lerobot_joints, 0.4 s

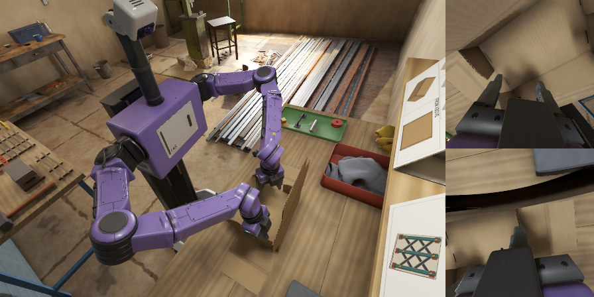R joints 103 39 64 104 -80 -75 91, 543 -145 79, 30 -1 -95, -2 -100 0, 0. L joints 100 23 69 95 -58 -85 51, 487 42 80, 2 -1 -100, -68 -73 0, 72. Torso joints 708. Base. Camera 649 -418 815, -44 56 -71, 85 51 -13
{"right_j1.pos": 103.3, "right_j2.pos": 39.1, "right_j3.pos": 63.7, "right_j4.pos": 104.4, "right_j5.pos": -80.3, "right_j6.pos": -74.9, "right_j7.pos": 91.0, "right_grip.pos": 0, "left_j1.pos": 100.3, "left_j2.pos": 23.0, "left_j3.pos": 69.3, "left_j4.pos": 95.4, "left_j5.pos": -57.7, "left_j6.pos": -85.2, "left_j7.pos": 51.4, "left_grip.pos": 76, "t1.pos": 708.3, "forward.pos": 0.0, "left.pos": 0.0, "turn_left.pos": 0.0}

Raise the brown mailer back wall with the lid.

{"right_j1.pos": 102.0, "right_j2.pos": 38.5, "right_j3.pos": 63.3, "right_j4.pos": 103.1, "right_j5.pos": -80.2, "right_j6.pos": -74.2, "right_j7.pos": 90.1, "right_grip.pos": 0, "left_j1.pos": 97.5, "left_j2.pos": 36.4, "left_j3.pos": 74.6, "left_j4.pos": 109.2, "left_j5.pos": -59.7, "left_j6.pos": -92.9, "left_j7.pos": 11.3, "left_grip.pos": 76, "t1.pos": 708.4, "forward.pos": 0.0, "left.pos": 0.0, "turn_left.pos": 0.0}
